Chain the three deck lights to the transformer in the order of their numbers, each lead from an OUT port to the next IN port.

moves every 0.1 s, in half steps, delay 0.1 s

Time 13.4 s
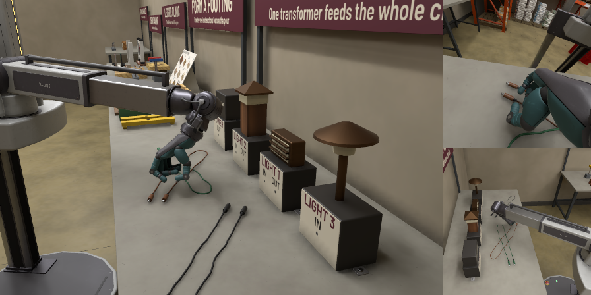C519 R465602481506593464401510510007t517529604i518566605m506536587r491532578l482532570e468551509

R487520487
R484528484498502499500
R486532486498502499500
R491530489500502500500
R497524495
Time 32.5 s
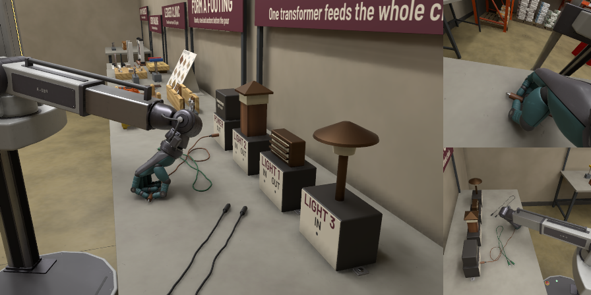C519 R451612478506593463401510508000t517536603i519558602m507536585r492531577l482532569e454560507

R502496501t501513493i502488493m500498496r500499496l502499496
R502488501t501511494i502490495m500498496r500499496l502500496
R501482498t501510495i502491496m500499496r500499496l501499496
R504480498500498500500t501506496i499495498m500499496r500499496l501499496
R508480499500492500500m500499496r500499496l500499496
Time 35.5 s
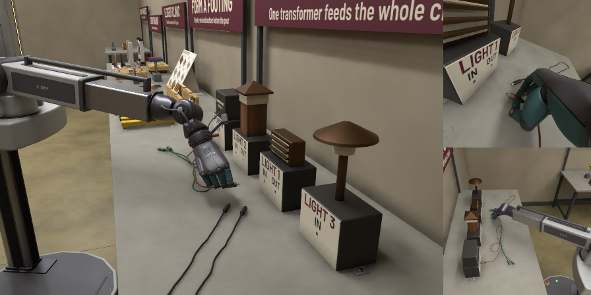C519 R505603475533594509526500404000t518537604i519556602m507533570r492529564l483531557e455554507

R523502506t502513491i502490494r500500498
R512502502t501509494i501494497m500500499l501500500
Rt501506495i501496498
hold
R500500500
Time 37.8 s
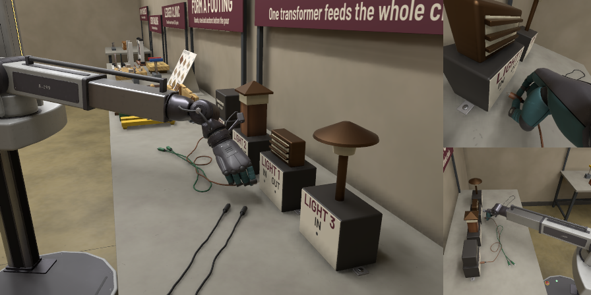C519 R518603480533594512534500406000t518537604i519558604m507532569r492529564l483531556e467555509

R513500503
R512500502
R509500502
R509500502
R509500502
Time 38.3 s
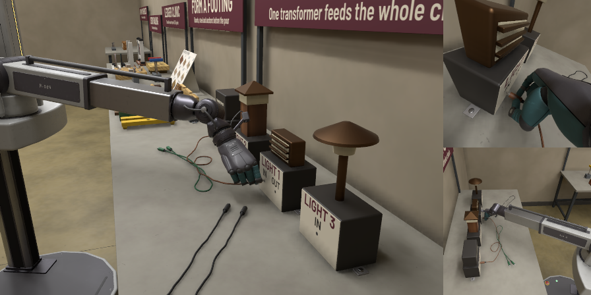C519 R521603481533594512534500406000t518537604i519558604m507532569r492529564l483531556e469555509

R509502502
R507502504t500507496i502491494
R507502504t500508495i502489493
Rt501510494i503488492
R506500502t502511493i502487492
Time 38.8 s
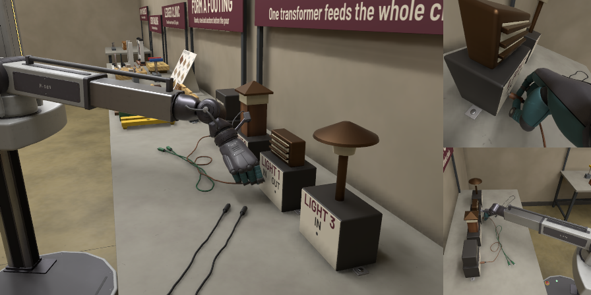C519 R522603481533594512533500406000t517537603i520558603m507532569r492529564l483531556e470555509

Rt502513492i500486491
Rt503514491
hold
hold
Rt503517489i503484489m500500501
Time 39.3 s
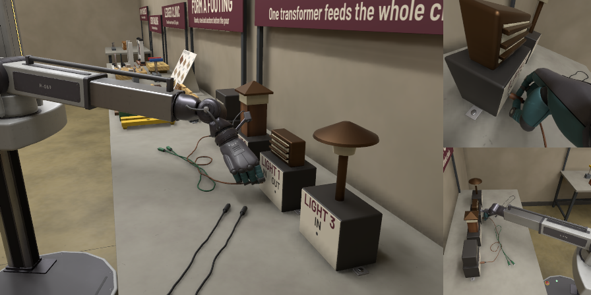C519 R522603481533594512533500406000t517537604i520557603m507532569r492529564l483531556e471555509

R506500502t504520485i504481485
R507500504t504521485
R510502503t504523484i505480484
R513502506t504523483
R515502507
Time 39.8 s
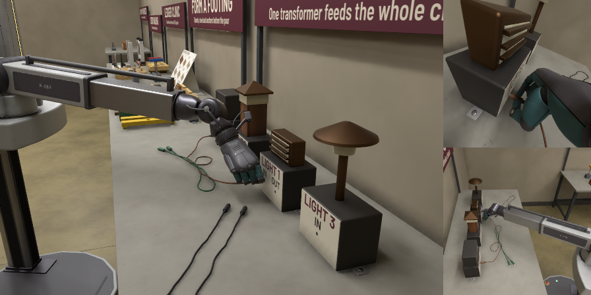C519 R523603481533594512533500406000t516537604i519557603m507532570r492529564l483531556e471555509

R515502507
R516504508500498500500
hold
hold
hold
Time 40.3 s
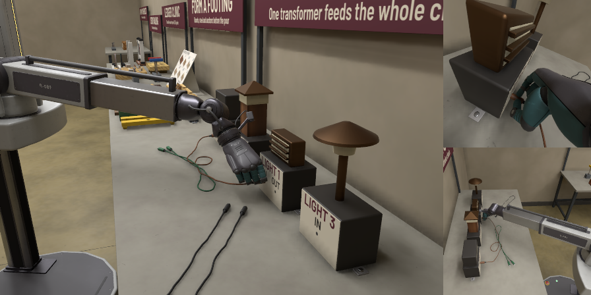C519 R524603482533594512534500406000t516538604i519557603m507532570r492529564l483531556e472555510

R506502505
R503500503
R498500499
R496500499
hold
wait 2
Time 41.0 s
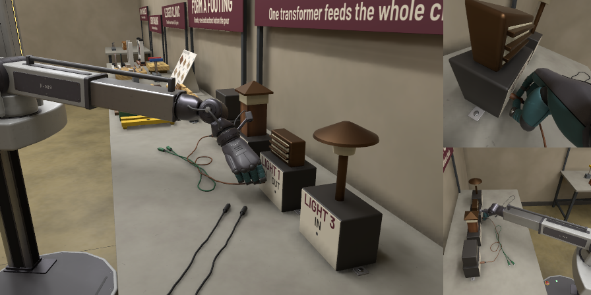C519 R524603482533594512534500406000t517538604i519557603m507532570r492529564l483531556e471555509

Rt504521484i504481486m500500499
Rt503517488i503485489r500500498
Rt503513492i503489493m500499498l500500499
Rt502514491i502488492m500500499
Rt502511493i502490494r500500499l501500500
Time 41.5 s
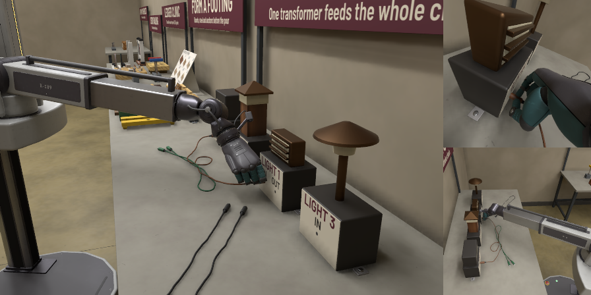C519 R523603482533594512534500406000t518537605i519557603m507532569r492529563l483531556e471555509

Rt501504498i501496498m500500501r500500501l500500501
Rt500499500i499500500
Ri499501500
hold
Rt500499500i500501500
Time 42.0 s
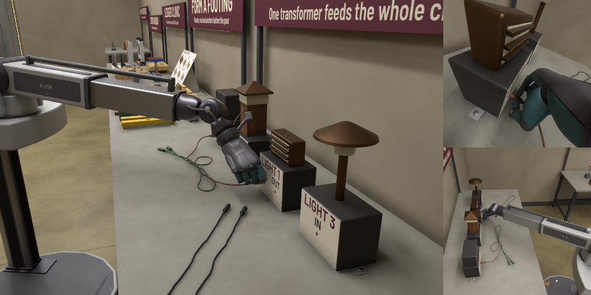C519 R523603482533594512534500406000t518536605i519558604m507532569r492529564l482531556e471555509

Rt500497499i500502500
Rt499492501i498507501m500501505r500500503l500500502
Rt500492500i498510501m500502509l500500508
Rt500496500i499506501m500502509r499501509l500500510
Rt500500499m500502507r499501506l500501510
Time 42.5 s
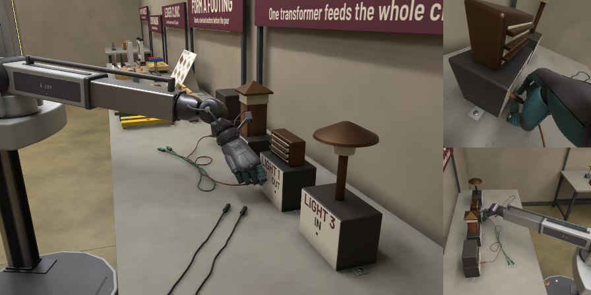C519 R523603482533594512534500406007t517528605i518567605m507533576r492529567l482531560e471555509

Ri500499500m499502505r499501504
Rm499502507r500501503l500502504
Rr500501503l500501502
R500498500m500501504r500501503l501501503
R498492499m500501502r500501503l501500503
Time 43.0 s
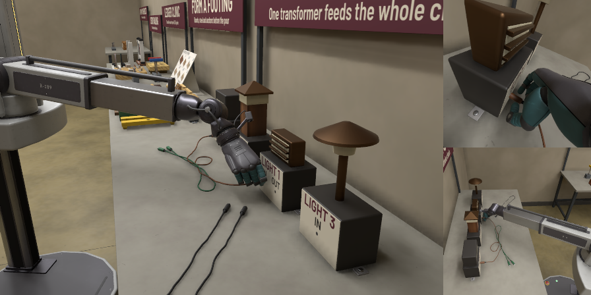C519 R523603482533594512534500406007t517529604i518567605m506536585r492531576l482532568e471555509

R497486497l501500502
R494478498
R488472495
R474470491
R458470485
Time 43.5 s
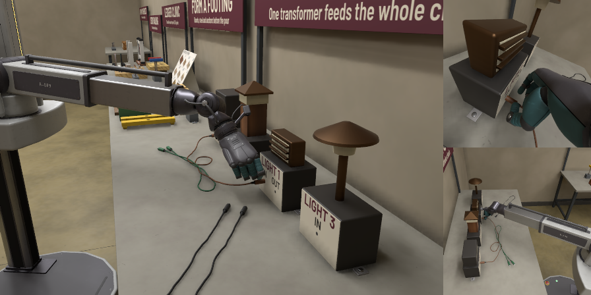C519 R520597481533594512534500406007t517529604i518567605m506536586r492531578l482532570e468549509

R451476477502490501500
R452488470503480503500
R461500465503472503500
R473508467504466501500
R479512466504464501500
